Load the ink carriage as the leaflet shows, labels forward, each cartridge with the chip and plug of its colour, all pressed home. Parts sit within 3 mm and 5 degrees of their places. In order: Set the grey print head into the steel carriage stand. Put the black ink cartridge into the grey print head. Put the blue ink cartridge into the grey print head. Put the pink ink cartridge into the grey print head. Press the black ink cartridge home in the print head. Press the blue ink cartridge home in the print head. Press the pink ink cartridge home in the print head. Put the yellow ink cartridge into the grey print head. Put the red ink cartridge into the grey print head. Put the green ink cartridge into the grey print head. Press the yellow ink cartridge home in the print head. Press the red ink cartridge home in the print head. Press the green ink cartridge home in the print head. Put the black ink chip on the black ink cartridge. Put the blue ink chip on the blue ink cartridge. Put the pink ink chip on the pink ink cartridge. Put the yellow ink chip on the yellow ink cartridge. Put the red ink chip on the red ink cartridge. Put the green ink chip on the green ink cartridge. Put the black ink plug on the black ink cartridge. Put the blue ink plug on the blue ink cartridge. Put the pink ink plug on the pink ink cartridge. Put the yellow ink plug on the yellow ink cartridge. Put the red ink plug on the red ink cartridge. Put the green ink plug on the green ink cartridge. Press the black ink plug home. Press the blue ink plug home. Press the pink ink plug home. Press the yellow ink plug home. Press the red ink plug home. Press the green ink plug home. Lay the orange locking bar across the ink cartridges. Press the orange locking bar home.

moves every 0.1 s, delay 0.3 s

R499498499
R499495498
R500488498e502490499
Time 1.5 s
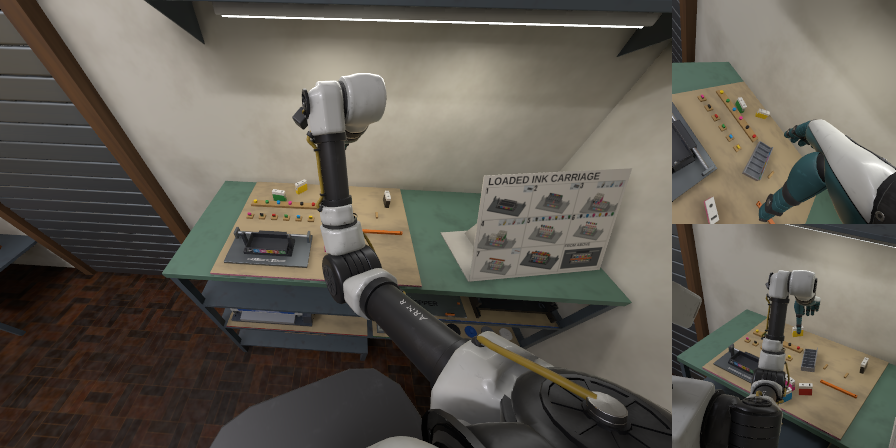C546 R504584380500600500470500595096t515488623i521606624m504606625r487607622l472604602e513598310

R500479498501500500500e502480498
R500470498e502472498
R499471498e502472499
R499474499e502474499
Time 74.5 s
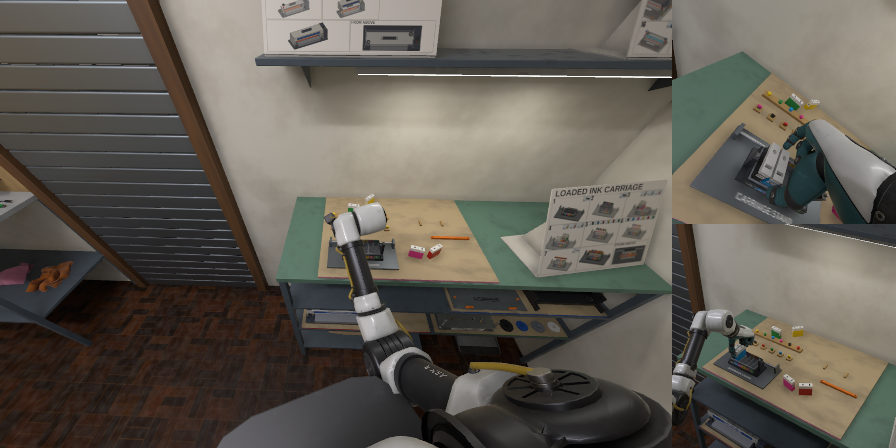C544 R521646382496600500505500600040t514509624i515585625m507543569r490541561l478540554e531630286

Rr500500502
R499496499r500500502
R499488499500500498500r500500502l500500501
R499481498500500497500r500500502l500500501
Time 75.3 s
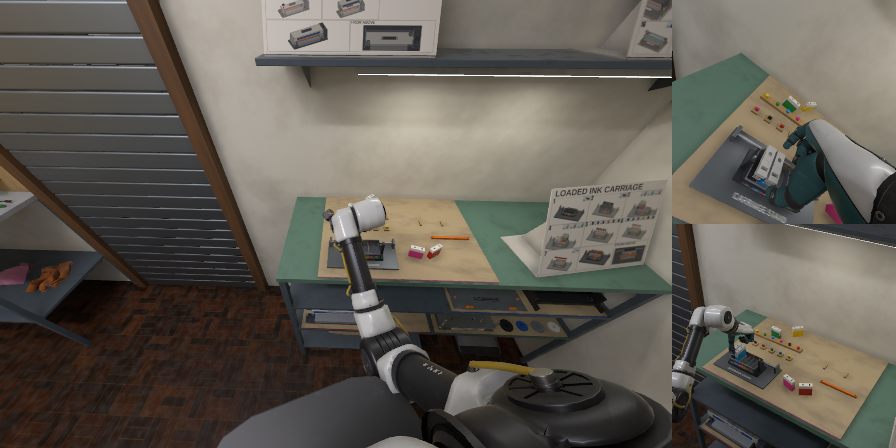C544 R521641382499600500506500600040t515509624i515585625m507543574r490541565l478539559e529629288

hold
hold
R501498499500499500500t500501500i500499500
R506497499500496500500t501507500i501494500m500500499r500500499l501500500
R521497499500486500500t500502500i500499500m499500500r500500501
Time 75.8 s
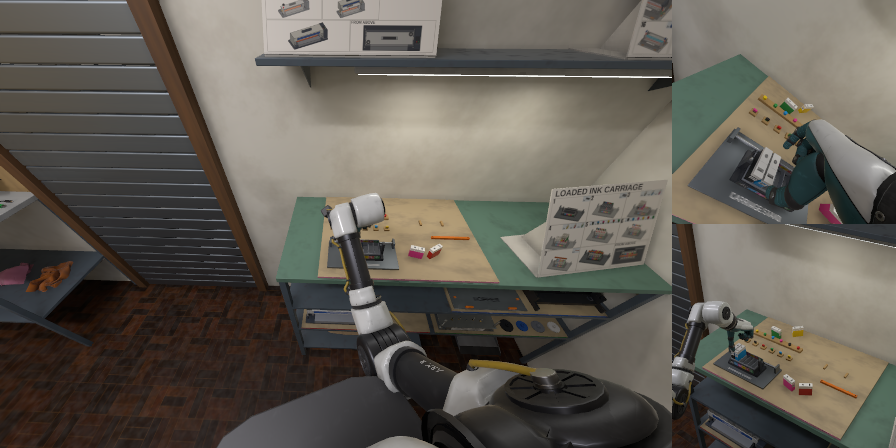C544 R521639382500600500506500600040t515509624i515585625m507543574r490540566l478539559e528628288

R536498499500475500500r500500501
R546498498500469500500m500500501
R549498497500467500500t500498500
R549498497500466500500
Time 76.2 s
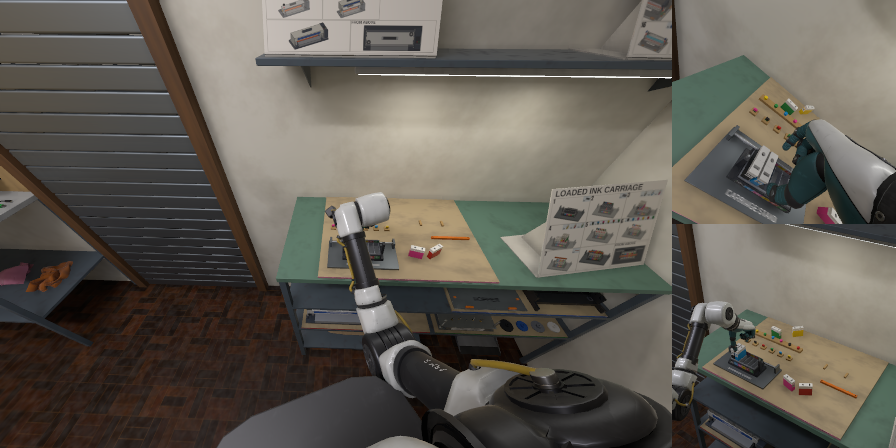C544 R527639382500600500492500600035t515512624i515582625m506543574r490540566l479539559e543629290

R549497497500465501500
R549497498499465501500
R552498498499464501500
R555499499500462501500
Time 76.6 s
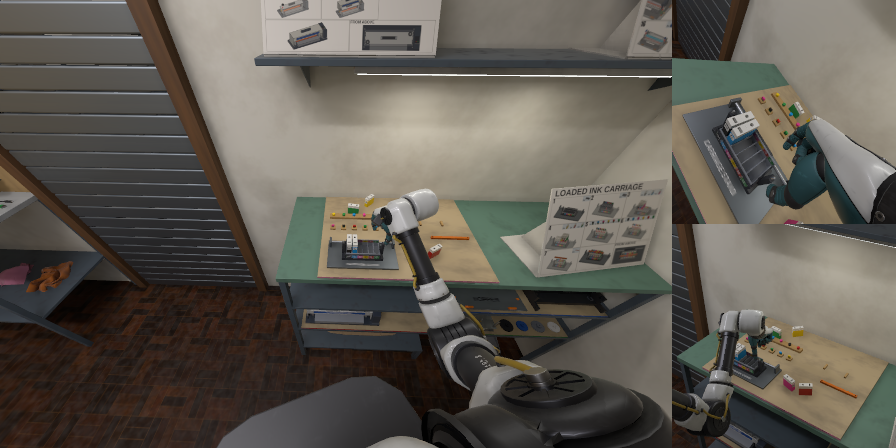C544 R544639382501600500453501589038t515510624i515583625m506543574r490540567l479539559e569624291

R552505498500465501500
R538519499500474501500
R522528498500484501500
R508521498500492500500
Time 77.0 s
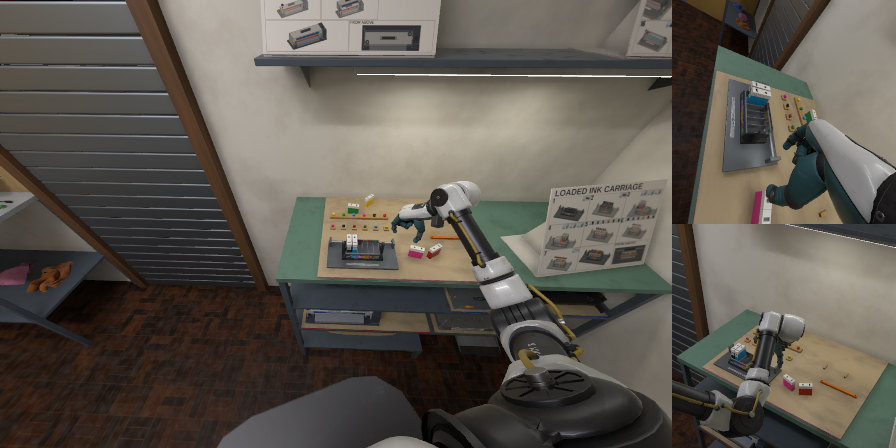C544 R568639381501600500413501549038t515510624i515583625m506543574r490540567l479539559e594605295

R502507498
R499500499
hold
hold
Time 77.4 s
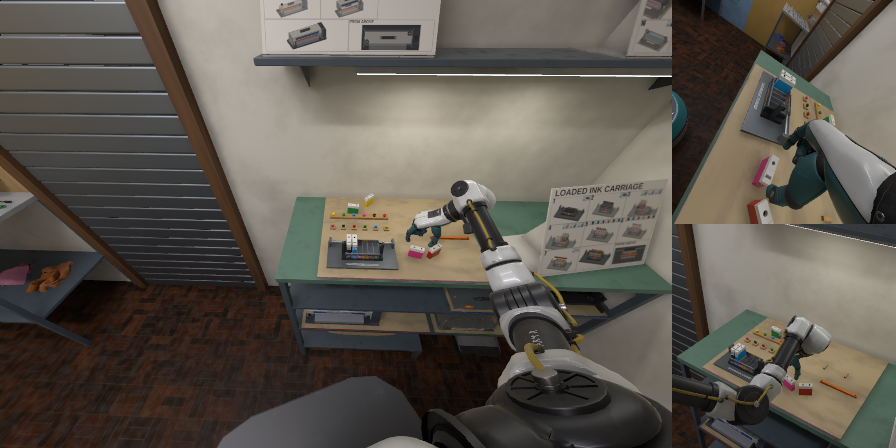C544 R576648381500600500404500529038t515510624i515583625m506543574r490540567l479539559e591605298

R499506499500501500500
R499515499
R499517498501501500500
R499513498
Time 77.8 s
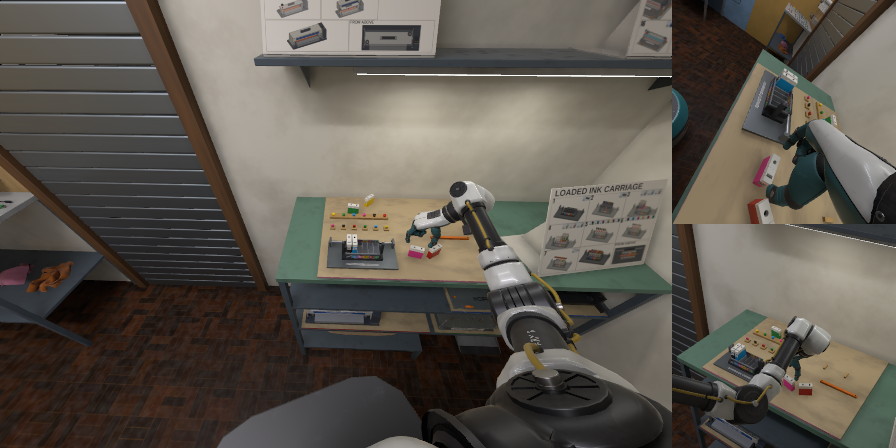C544 R576649381500600500404500530038t515510624i515583625m506543574r490540567l479539559e590605299

R499507498
hold
R499498499500500499500
hold
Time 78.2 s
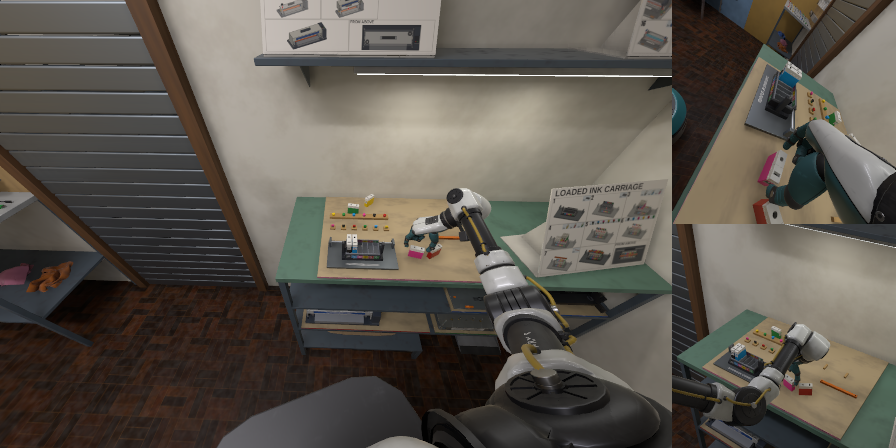C544 R576655381500600500405500531038t515510624i515583625m506543574r490540567l479539559e589607298

hold
R500497499t500505500i500495500
hold
Rt500505500i500495500
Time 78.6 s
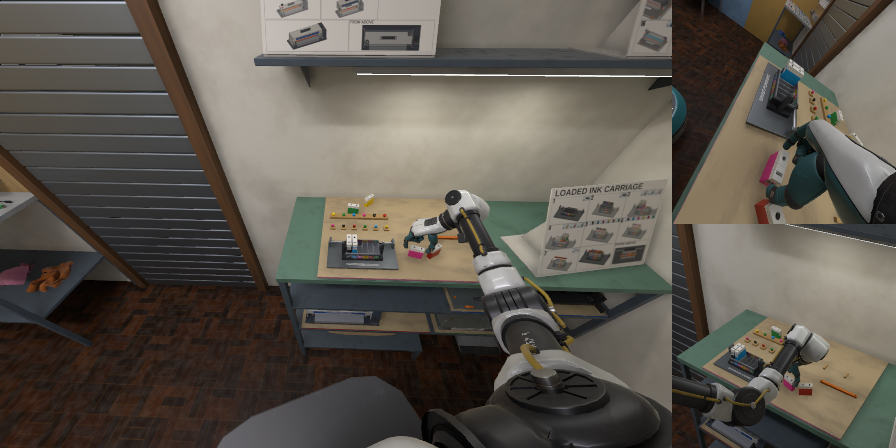C544 R576656381500600500405500531038t515510624i515583625m506543574r490540567l479539559e588607298

Rt500504500i500495500
Rt500504500i500495500
Ri500495500
Rt501504500r500500499
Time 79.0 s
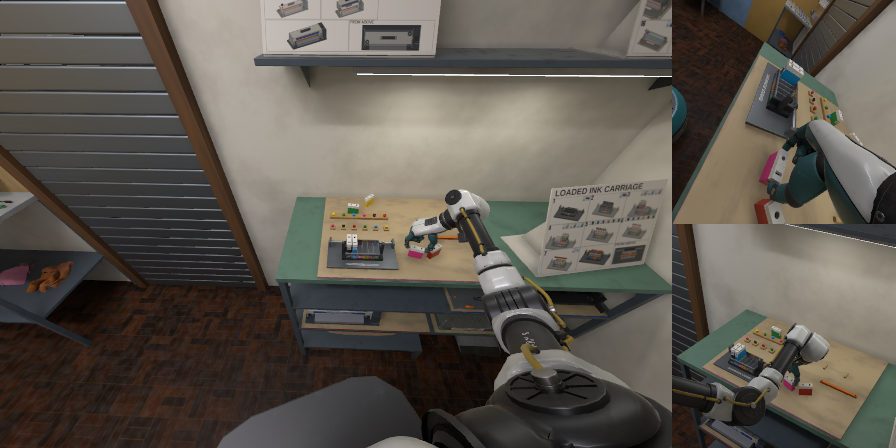C544 R576656381500600500405500531031t515515624i515579625m506543574r490540567l479539559e589607298

R499494499t501511498i502488498m500500497r500500497l500500498
R500480499t502519497i503481496
R498463499500501501500t501520496i502480495m500500497r500500497l500500497
R492449499499506501500t501521496i502479495m500500497r500500497
R483446498498513501500m500500497r500500497l501501498
